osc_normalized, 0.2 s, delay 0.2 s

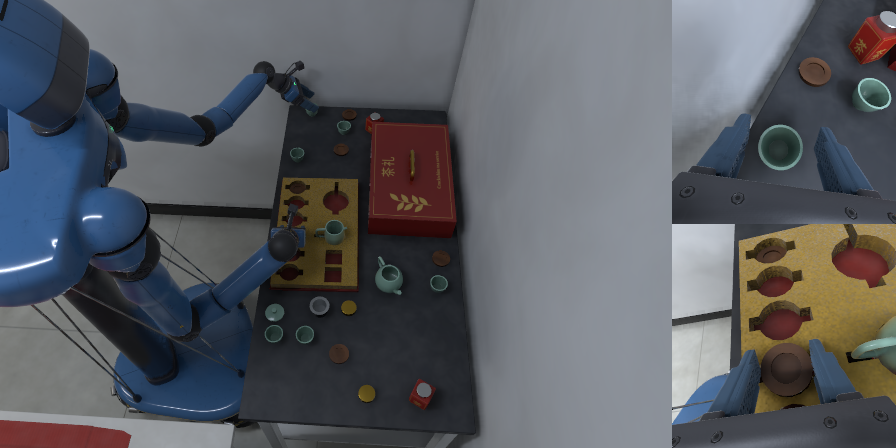R 453 -9 59, 28 65 -71, 92 -40 0, 52. L 706 505 63, 70 -11 -71, -15 -99 0, 68. Base. Camera 275 -839 1313, 20 53 -82, 93 -37 -1

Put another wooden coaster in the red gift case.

[0.000, 0.000, -0.035, -0.005, -0.012, 0.014, 0.09, 0.002, -0.005, -0.061, 0.000, 0.000, 0.000, -0.45, 0.000, 0.000, 0.000]
